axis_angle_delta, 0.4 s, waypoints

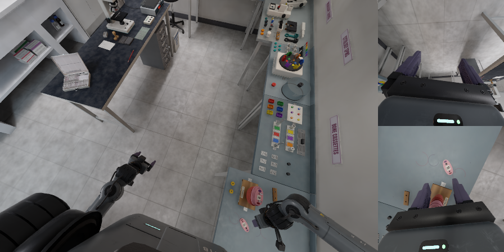R 128 -394 186, -31 -16 -94, -48 88 0, 54. L 230 291 183, 44 5 -90, 19 97 15, 94. Base. Camera 213 18 984, 34 11 -93, 32 -95 0

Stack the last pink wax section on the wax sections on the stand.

right position: -7.2 -0.4 -13.5; rotation: 0.00 -0.02 1.00 15.7
left position: 0.0 0.0 0.0
base: 0.0 0.0 0.0
